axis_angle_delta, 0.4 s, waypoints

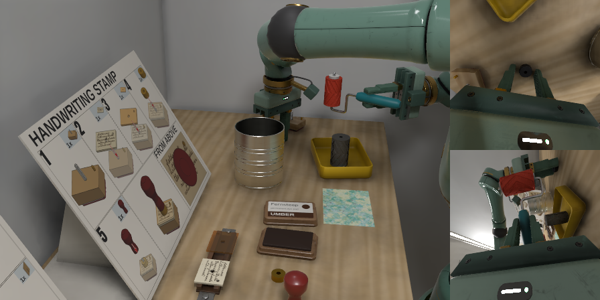R 347 -100 945, 64 77 0, 1 0 -100, 21. L 529 -7 838, 0 0 -100, 26 97 0, 39. Base. Camera -19 1025 1361, 50 -75 -43, -83 -55 -1

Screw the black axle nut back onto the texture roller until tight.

right position: 0.0 0.0 0.0; rotation: 0.39 -0.92 0.02 0.1; gripper: 0.0
left position: 0.0 0.0 -0.1; rotation: -0.51 -0.80 0.31 0.1; gripper: 0.0
base: 0.0 0.0 0.0
